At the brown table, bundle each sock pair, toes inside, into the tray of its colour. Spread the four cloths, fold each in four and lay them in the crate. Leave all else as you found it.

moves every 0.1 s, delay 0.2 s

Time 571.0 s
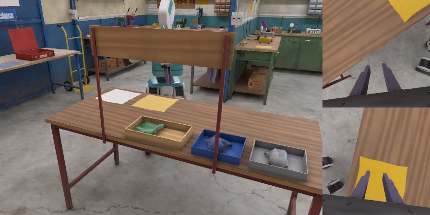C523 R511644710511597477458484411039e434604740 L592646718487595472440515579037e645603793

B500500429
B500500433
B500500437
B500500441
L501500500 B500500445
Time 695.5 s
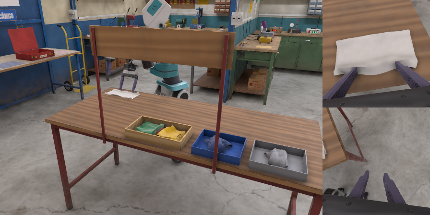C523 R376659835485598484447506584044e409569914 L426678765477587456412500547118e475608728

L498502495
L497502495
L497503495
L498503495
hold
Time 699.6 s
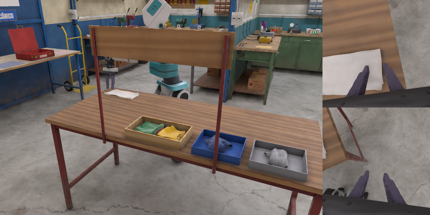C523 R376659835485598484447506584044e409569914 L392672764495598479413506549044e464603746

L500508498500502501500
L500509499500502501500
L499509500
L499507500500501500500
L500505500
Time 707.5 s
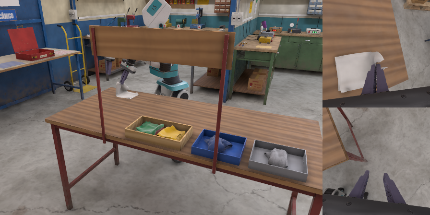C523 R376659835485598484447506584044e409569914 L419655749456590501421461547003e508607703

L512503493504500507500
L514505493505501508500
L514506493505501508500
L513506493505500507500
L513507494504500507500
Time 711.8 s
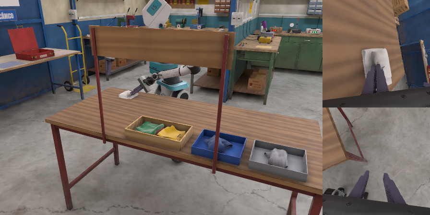C523 R376659835485598484447506584044e409569914 L439674739423561521446422531003e559611702

hold
hold
L503500498
L507499496500500500510
L505499497500500500505
L500498499500500500511
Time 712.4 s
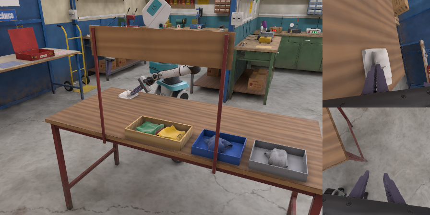C523 R376659835485598484447506584044e409569914 L440674738423561521446422531003e559610702

L498498501
L499497501500501500509
L499497501
L499498500
hold
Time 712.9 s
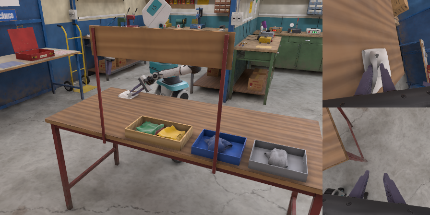C523 R376659835485598484447506584044e409569914 L440673738424561521446422532022e560609702

hold
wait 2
L505499497
L510498494
L515496492
L516495491499499500504
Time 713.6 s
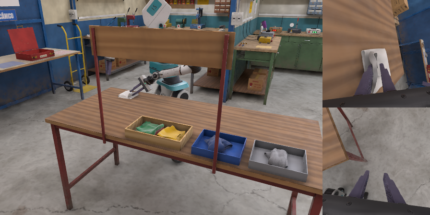C523 R376659835485598484447506584044e409569914 L441672737424561521446422532022e561608702

L511492495496499497500
L505490500492499494506
L501487503489499492500
L500485505488498491500
L499485506487498491500e477505491
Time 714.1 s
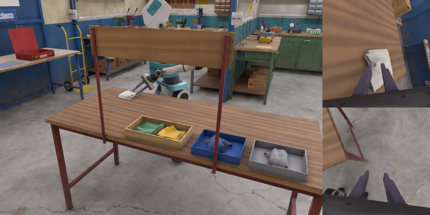C523 R376659835485598484447506584044e409569914 L447669734426565516443426536028e566603704

L498487505487498492505
L496492503488498491500
L494498502489497490500
L491500502489496490500
L488500503489496489504
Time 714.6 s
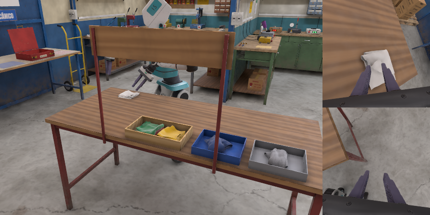C523 R376659835485598484447506584044e409569914 L446662737438578496431447549033e552607700

L484500504489496489500
L482500506490495489500
L480500507490495489500
L479500507489496489504
L478499507489496490500e443490522
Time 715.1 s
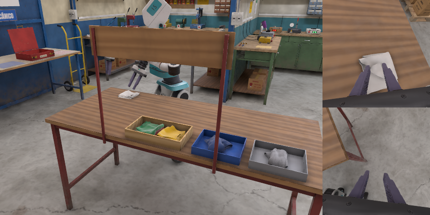C523 R376659835485598484447505584044e409569914 L439661739455586475419473552037e519613701

L478499508490496490500e447482525
L479499507490496490500e453478526
L481500507491496491500e460480527
L483505506495498495500e473486521
L485511505e486488511
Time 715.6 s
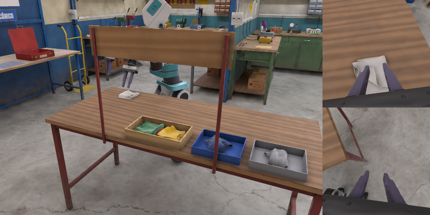C523 R376658835485598484447505584044e409569913 L427661743476586455412500547041e488606714

L489513503
L492510503
hold
L499502501
L500500500500500500500
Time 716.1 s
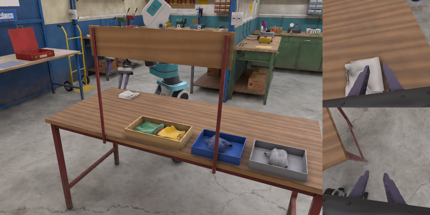C523 R376659835485598484447506584044e409570914 L419666746481585450411507545041e479602722

L500500500
hold
L500502500
L500504500
L501507499
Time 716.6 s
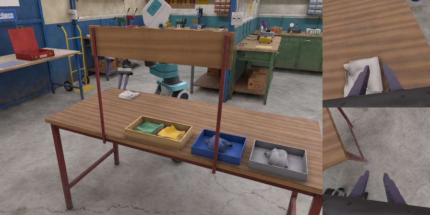C523 R376659835485598484447506584044e409570914 L419666746481585450411507545041e479602722

L501509499
L501511499500499500500
L501512499
L501511499
L501509499
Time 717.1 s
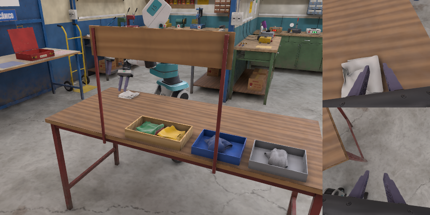C523 R376659835485598484447506584044e409570914 L419671746481585450411507545041e479605722

L500507499
L500505500
L500503500
hold
hold
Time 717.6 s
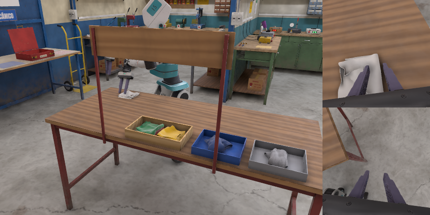C523 R376659835485598484447506584044e409570914 L420675745481585450411507545041e480607722

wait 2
L500501500
L500502500
L500502500
L500502500
hold
L500501500
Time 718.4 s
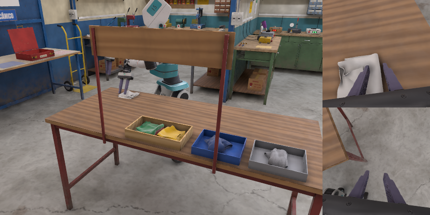C523 R376659835485598484447506584044e409570914 L420676745481585450411507545041e480608722

L500502500
L501502500500499500494
L502500499
L503499499500500500487
L503500499
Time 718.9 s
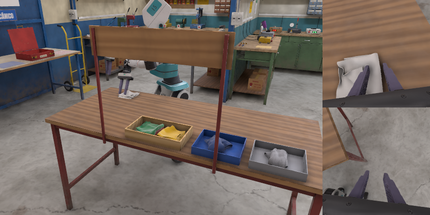C523 R376659835485598484447506584044e409570914 L420677745482585450411507544041e480608722

L502500499500500500480
L502500498
L503500498500500500473
L503500499
L503500499500500500490
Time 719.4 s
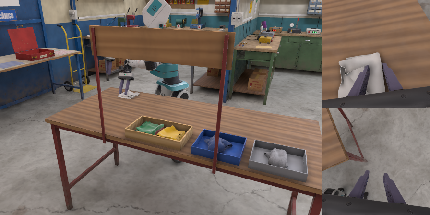C523 R376659835485598484447506584044e409570914 L421677744482585450411507544041e481608721

L503502499500500500493
L502503499500500500494
L501504499500500499495
L501504499500500499495
L501503499500500500495
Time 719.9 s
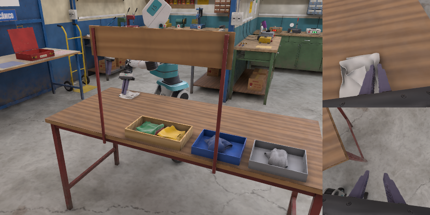C523 R376659835485598484447506584044e409570914 L422677744481584450411506544010e482609720

hold
hold
hold
hold
L501497499
L502493499
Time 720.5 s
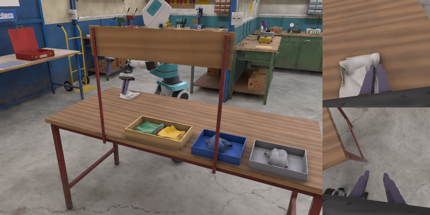C523 R376659835485598484447506584044e409570914 L422677744481584450411506545010e482609720

L503486498
L505478498
L507473497e503477494
L509472496e504469493
Re500501501 L510471495e506466493
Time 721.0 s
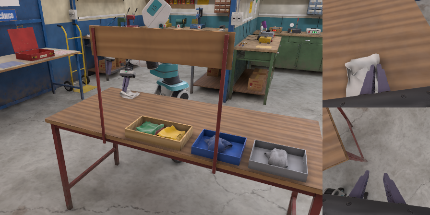C523 R376659835485598484447506584044e409570914 L425669743481585450411507545008e483606718

L512472493e508463495
L515472492e512464494
L517473491e516475491
L519474489e519473492
L520477488e521475492
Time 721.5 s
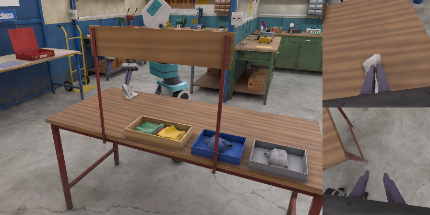C523 R376658835485598484447506584044e409570914 L431653739481584450411506545008e488587714

L520480488
L520483487
L519485485499499499500
L519486484
L519488482499499500500
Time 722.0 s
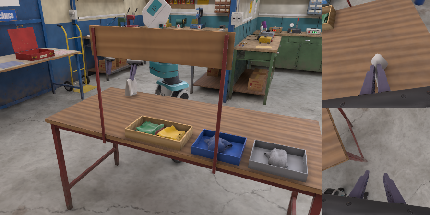C523 R376659835485598484447506584044e409570914 L442642732481584450411506545008e500577708

L518489479
L518489476498500500500
L518490475e532499492
L518492473499499500500e534500493
L518493472499499501500
